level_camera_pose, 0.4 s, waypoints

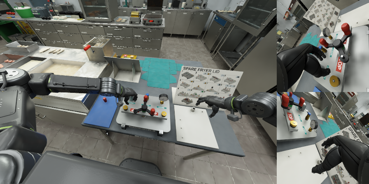R 355 438 253, 0 100 0, -42 0 91, 70, tips 13 -2 105, 20 80 106, 5 81 105, -8 33 56, -18 33 50. L -44 461 323, 2 100 0, -79 1 -61, 33, tips 12 -16 104, 20 -62 106, 5 -62 105, -8 -34 53, -18 -33 48. Base. Camera 1439, 0 76 65, 100 0 0
R589609313500600500458500591070t500500500i500500500m500500500r500500500l500500500 L489615331502600500421501439033t500500500i500500500m500500500r500500500l500500500 B500500500

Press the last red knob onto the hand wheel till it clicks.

L454627348501600500421501439033m500501500r500500502l501500502
